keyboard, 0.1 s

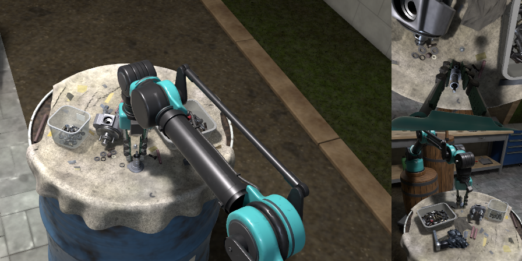R -60 984 926, 0 100 0, 99 0 15, 21. Camera 1009, 7 69 72, 99 -11 0

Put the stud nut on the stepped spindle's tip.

> x10
